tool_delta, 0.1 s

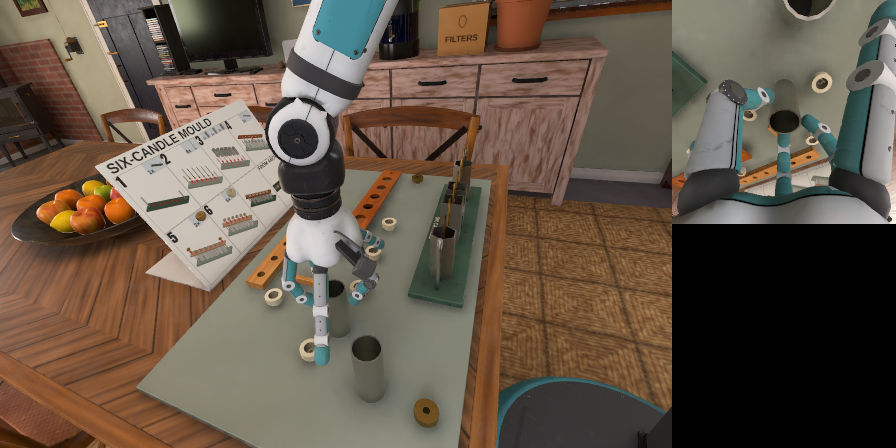R -48 360 352, 0 100 0, -92 0 40, 48, tips 0 -32 146, 110 -35 132, 19 25 147, -20 27 146, -112 -36 130. Base. Camera 455, -7 56 83, 99 12 0

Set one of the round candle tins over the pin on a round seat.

R500500500500500500494t500504500i503499498m497497500r502497500l499499499 B500500500
